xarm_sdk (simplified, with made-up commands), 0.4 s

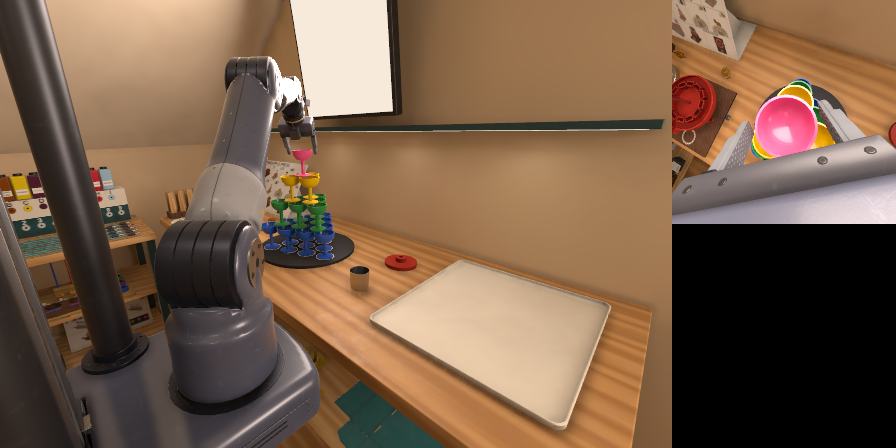R 589 506 372, 45 36 -82, 63 -77 1, 84. Base. Camera -67 -383 445, 64 70 -30, 73 -68 -2
arm.set_servo_cartesian([588.6, 505.9, 372.1, 179.5, -34.9, 39.5])
arm.set_gripper_position(647)
base.move(0.0, 0.0, 0.0)

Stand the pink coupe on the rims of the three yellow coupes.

arm.set_servo_cartesian([582.1, 500.3, 401.4, 179.5, -34.8, 39.5])
arm.set_gripper_position(848)
base.move(0.0, 0.2, 0.0)
